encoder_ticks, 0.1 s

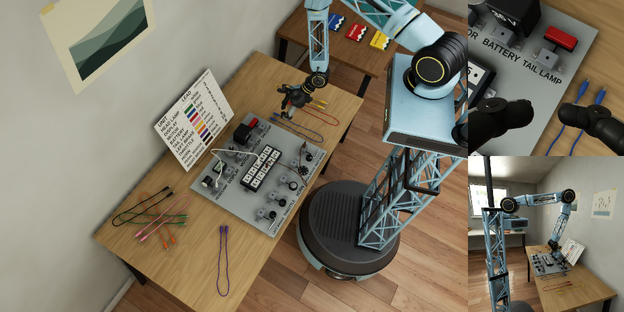R joints 31 74 3 124 152 42 -104, 537 -143 163, 47 15 -87, 16 -98 -8, 22, tips 0 -24 158, 30 122 159, 0 22 160, -30 125 157. Torso joints 943. Base. Camera 467 1057 1657, 13 -51 -85, -97 -26 0
2404,2894,2084,3454,3775,2525,866,22,0,-24,158,30,122,159,0,22,160,-30,125,157,943,0,0,2048

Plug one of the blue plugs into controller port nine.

2397,2983,2061,3425,3834,2681,813,22,0,-24,158,30,126,156,0,22,160,-30,125,157,942,0,0,2048
